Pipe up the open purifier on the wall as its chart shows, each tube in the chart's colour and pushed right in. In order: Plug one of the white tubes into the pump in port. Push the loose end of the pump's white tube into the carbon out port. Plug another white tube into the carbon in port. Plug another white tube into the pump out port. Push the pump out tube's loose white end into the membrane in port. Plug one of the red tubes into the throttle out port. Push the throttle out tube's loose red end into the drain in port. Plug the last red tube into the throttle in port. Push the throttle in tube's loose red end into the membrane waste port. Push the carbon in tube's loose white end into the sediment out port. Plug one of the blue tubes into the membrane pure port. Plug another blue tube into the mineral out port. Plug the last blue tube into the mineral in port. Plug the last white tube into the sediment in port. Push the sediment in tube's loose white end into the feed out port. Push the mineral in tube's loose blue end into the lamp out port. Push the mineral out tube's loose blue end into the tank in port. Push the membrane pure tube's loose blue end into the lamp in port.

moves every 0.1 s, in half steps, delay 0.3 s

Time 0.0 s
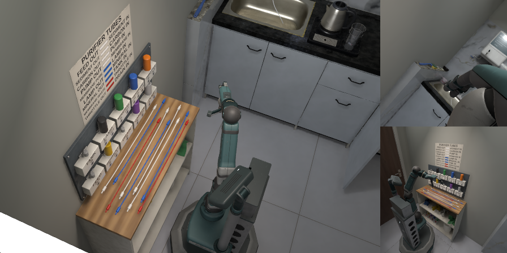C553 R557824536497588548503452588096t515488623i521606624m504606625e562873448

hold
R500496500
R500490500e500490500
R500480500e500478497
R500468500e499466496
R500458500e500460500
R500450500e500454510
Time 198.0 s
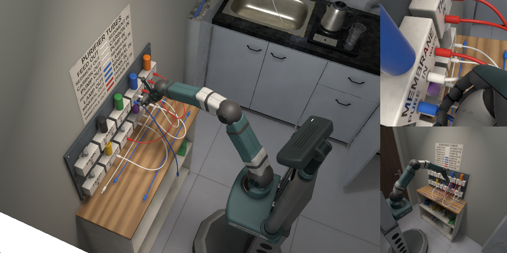C553 R459856545427565481537561570000t518538606i519552607m507545563e557782482

hold
hold
hold
R487502506t502515491i503486491
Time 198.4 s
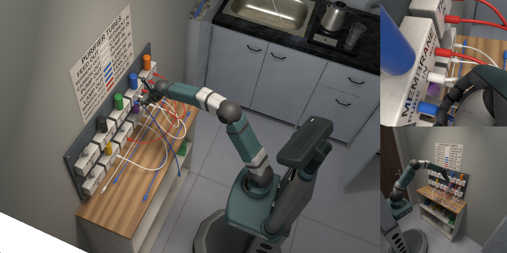C553 R459856545427565481537561570000t518538606i519552607m507545563e557782482

R492500503500500500500t501509495i502493495m500499503
R500496503t500500499i500503499m500500507
R507490505500500500500t499495500i498509500m500499507
R512478509500500500500t498494500i495509500m500500506
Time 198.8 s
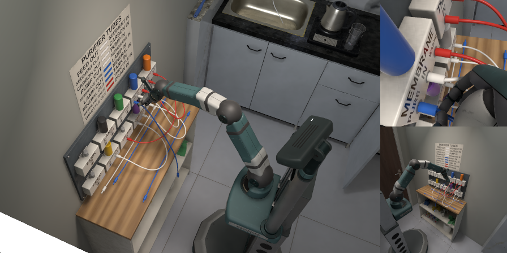C553 R460856545427565482537561570000t518538606i519552607m507545563e557782482

R528472503500500497500t499495501i496508501m499500506
R553462474500496497500t500499501i497506501
R570460443503490498500i498504501m500500502
R570470414508480497500t500501500i499501500m500500501
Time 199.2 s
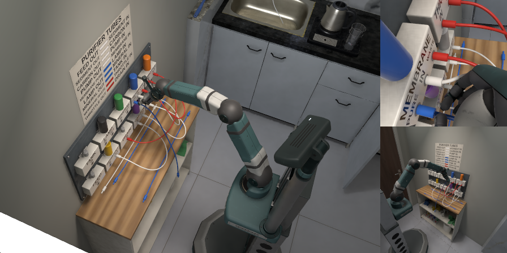C553 R461853546426565482538561569003t518533606i519559607m507544571e559781481

R558488396512470496500i500498500
R533510390518460496500
R510528393522454498500
R495538397522452498500
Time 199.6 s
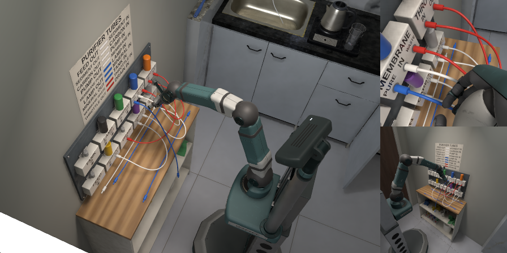C553 R475847533429567478531557576005t518533606i518563608m506544574e571771471

R492540399523452500500
R491538401523452500500
R491538401521452501500
R489542402522454503500
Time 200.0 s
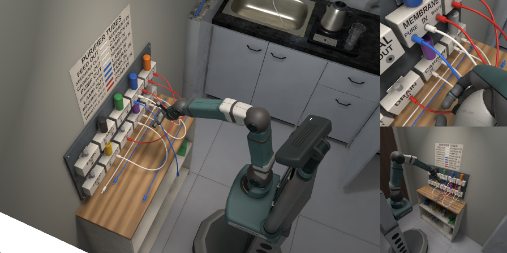C553 R478853510439572467503544590004t518533606i518561608m506544574e581767461

R487544403524454504500
R489552405524454504500
R490562406524454504500
R490576413522458506500
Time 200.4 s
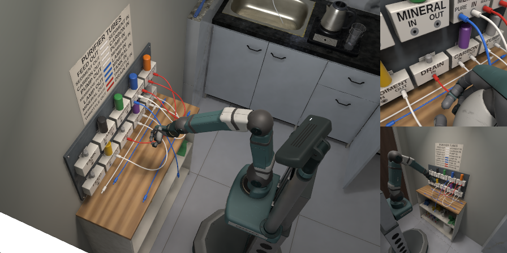C553 R477862490451578460470528591004t518533606i518561608m506544574e583766457

R489586425519464505500
R490594442514472504500
R491600456511480504500
R493602472508486504500
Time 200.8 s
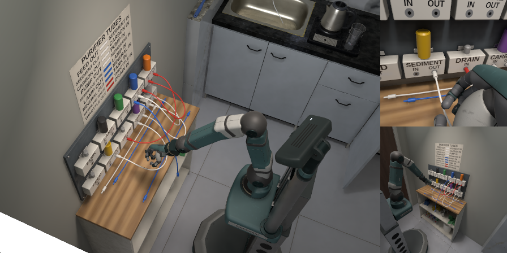C553 R476876472461583460441511580004t518533606i518561608m506544574e577767456

R495606481505490503500
R494606487505494503500
R496598488502494503500
R498562494502496503500
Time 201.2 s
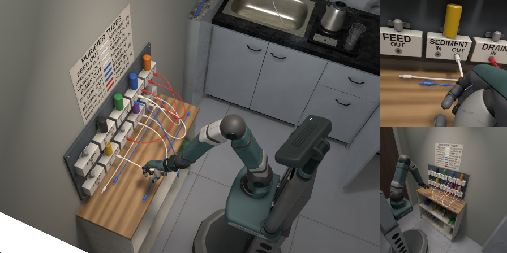C553 R475898464465586462430503572004t518533606i518561608m506544574e559775457

hold
R501500502500500500500
hold
R500500500
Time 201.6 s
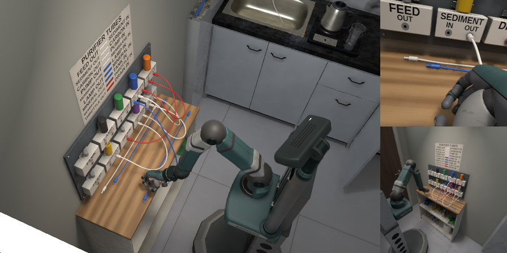C553 R474915462464586463428500569004t518533606i518561608m506544574e542787459

R500504500t500499500
R497528492500498500500
R492552483500496500500
R492556486
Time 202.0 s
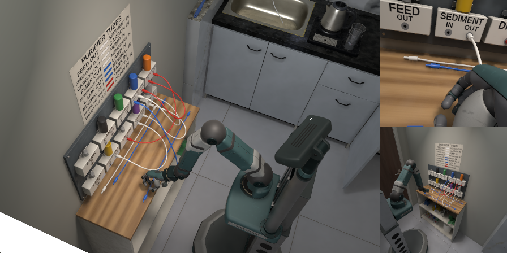C553 R474915462464586463428500569004t518533606i518561608m506544574e542787459

R497544492500498500500
R500526497
R502516499
hold
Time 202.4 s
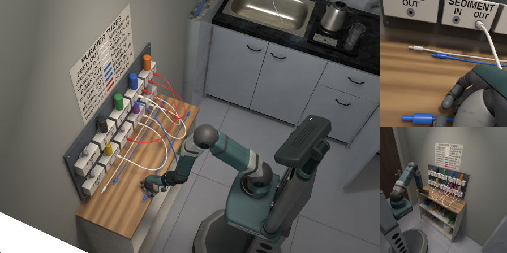C553 R473924459465586462426500568005t517532606i518561608m506544574e535794459

hold
Rt500505500i501495500
hold
hold
Ri500495500
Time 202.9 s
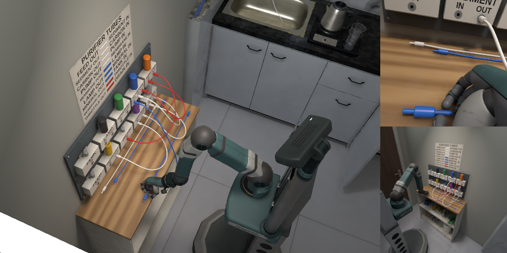C553 R473927459465586462426500567005t518532606i518561608m506544574e532797459

hold
Ri500495500
Rt500503500i501495500
hold
